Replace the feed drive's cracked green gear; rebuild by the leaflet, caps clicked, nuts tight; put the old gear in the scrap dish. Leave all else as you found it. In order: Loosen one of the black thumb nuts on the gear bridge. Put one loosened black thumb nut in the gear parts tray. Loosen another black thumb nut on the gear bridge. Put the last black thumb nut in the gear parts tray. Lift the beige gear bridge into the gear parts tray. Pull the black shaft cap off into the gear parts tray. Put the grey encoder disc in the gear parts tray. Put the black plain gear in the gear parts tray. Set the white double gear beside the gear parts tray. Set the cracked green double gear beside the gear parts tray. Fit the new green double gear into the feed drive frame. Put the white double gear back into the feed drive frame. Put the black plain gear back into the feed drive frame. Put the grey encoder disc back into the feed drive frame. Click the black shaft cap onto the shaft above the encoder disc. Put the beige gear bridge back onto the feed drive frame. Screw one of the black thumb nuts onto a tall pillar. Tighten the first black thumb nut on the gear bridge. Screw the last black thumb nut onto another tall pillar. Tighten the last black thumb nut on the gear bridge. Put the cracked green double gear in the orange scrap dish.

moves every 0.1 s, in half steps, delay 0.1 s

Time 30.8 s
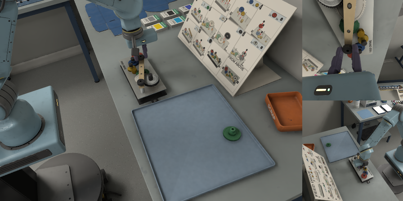C547 R473628415499600499415499448023e419533374

R511500494502392496500
R513500495502392496500
R512498497501398498500e521516466
R512498498501406498500
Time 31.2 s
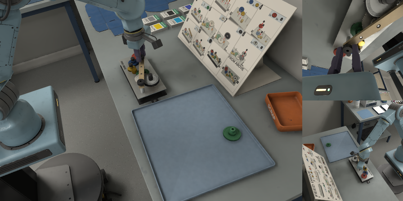C547 R475628414500600499477499403023e423536367

R509498500501438498500
hold
hold
hold
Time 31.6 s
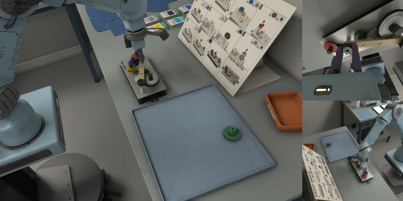C547 R476628414500600499514499401023e425538365

R502498494503500499510
R503498493
R501500494500502500500
R498502499500508500500
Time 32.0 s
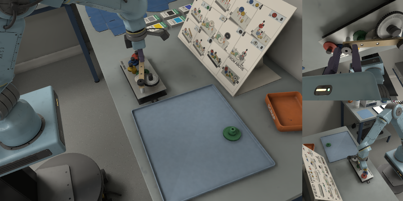C547 R477628413500600500515500401034e424537364

R494502499500538500500
R491500500500572500500
R487500505500594500500
R487500505502606501500
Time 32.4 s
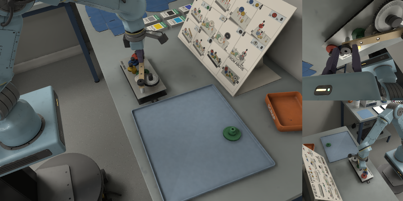C547 R475628413500600500478500402034e421535368

R488500508502608501500
R490500509501610503500
R491500511499610502500
R494500513500608500500
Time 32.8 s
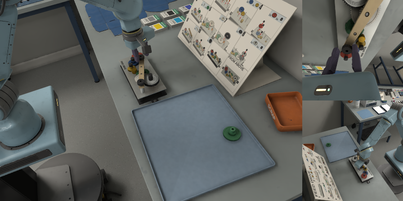C547 R473628415500600500414500449034e418532375

R497500516500606500500
R500500515500608500500
R503500514500610500500
R505500513502610501500
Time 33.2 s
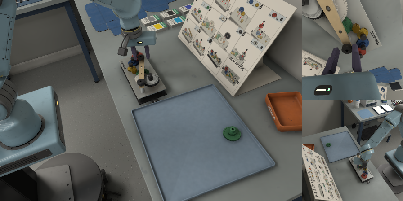C547 R472628418500600500404500527034e415532382

R508500512502614501500
R511500509499614502500
R512500507499612502500
R515502505500616500500
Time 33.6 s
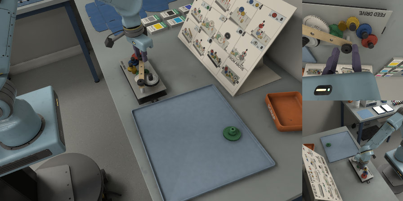C547 R474628420500600500457500590034e414532389

R514500502500618500500
R516500498502620501500
R515500496502618501500
R513500490500618500500
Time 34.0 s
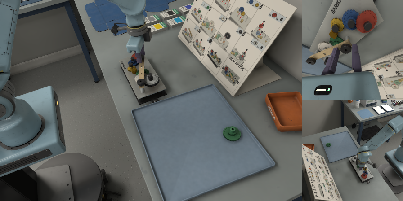C547 R477628420500600500532500595034e414533394

R509500489500620500500
R508500486500620500500e496504520
R506500485502618501500
R503502484502620501500
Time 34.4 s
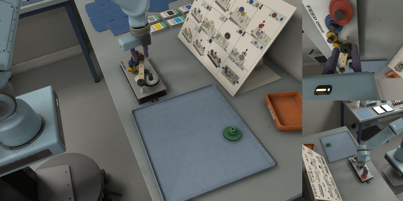C547 R480628417500600500597500524034e412535401

R496502485500620500500
R493500486500620500500
R490498487500620500500
R490500489500620500500
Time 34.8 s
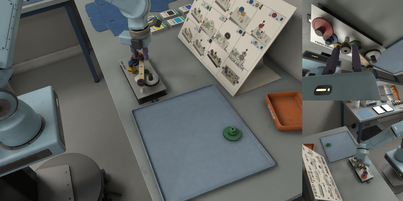C547 R479628415500600500586500449034e410535406

R486502492500618500500
R487500494500608500500
R490498498501588498500
R492500503500552500500
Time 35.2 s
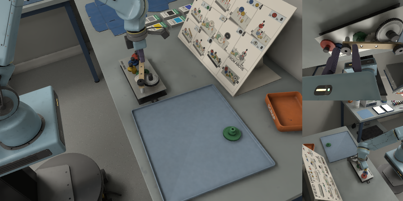C547 R476628413500600500509500400034e405537416

R497500507500518500482
hold
Re499504508
hold
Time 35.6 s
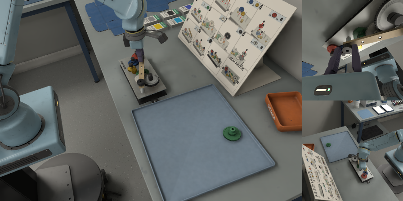C547 R476628413500600500493500400024e404538418

hold
hold
R500500500500494500490
R504500500500462500500
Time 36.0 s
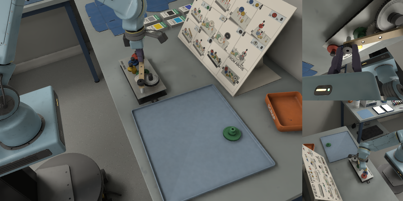C547 R476628414500600500494500400023e404538418

R508500501500426500500
R510500502500400500500
R509500504500388500500
R508500506500382500500
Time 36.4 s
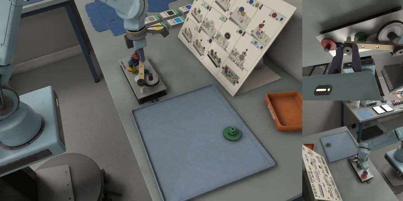C547 R477628414500600500549500413023e407536411

R508500508500380500500
R505500509498380499500
R505500509498380499500
R500500509498380499500
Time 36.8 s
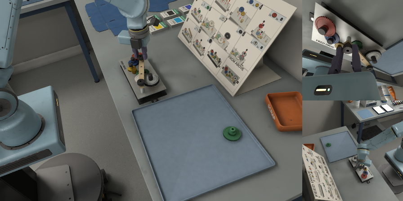C547 R478628416500600501599500484023e411534403

R499500508498380499500
R497500507498380499500
R495500507499380497500
R494500504499380497500
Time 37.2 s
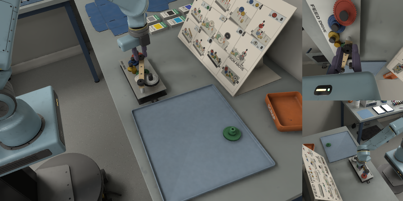C547 R477628419499600500574500567023e413533397

R495500502499380497500
R494500499499382497500
R494500498499384497500
R495500496499386497500
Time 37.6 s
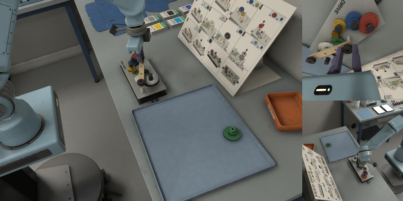C547 R475628420499600500506500600023e414533392

R496500494501384498500
R497500492501386498500
R498500490501384498500
R500500491501386498500
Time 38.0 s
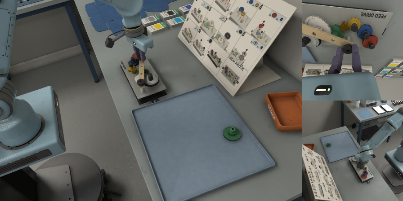C547 R473628418499600499422499562023e415532385

R502500490502390496500
R504500491502390496500
R507500490501392498500
R508500491501390498500
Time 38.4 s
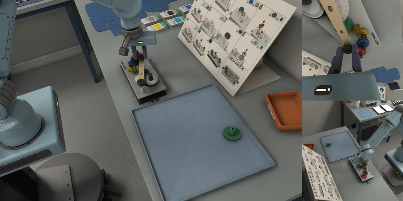C547 R473628416499600500401499485023e417532378

R510500491501392498500
R511498494501390498500
R511498494502390496500e519512462
R512498497502394496500
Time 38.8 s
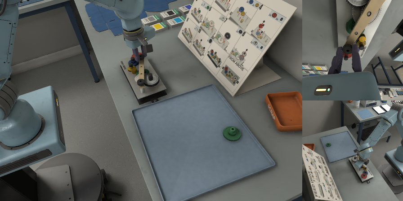C547 R474628414499600499443499418023e421534371

R512500497501398498500
R512502498500412500500
R507500499500444500500
R503496499498478499500
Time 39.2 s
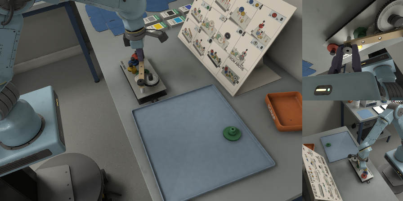C547 R476628414500600500510500401023e424537366

R503494499
R501492498500502500500
hold
hold
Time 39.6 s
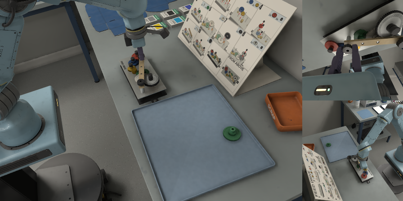C547 R476626414500600500514500401023e423536366

R499500502
hold
R500498500
R500490500
